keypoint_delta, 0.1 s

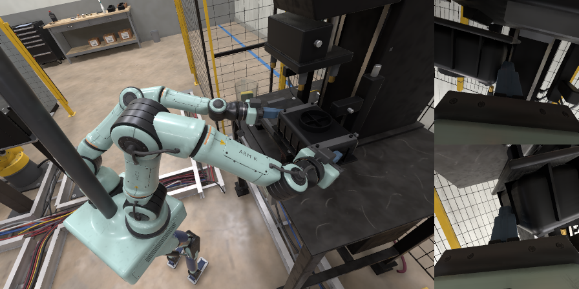R 263 437 363, 75 36 55, -54 -13 83, 0. L 167 438 585, 98 20 -2, 1 6 100, 0. Camera 628, -9 69 72, 99 14 0

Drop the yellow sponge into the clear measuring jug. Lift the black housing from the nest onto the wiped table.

R515500450493498512491498510 L518500425501500489500500489
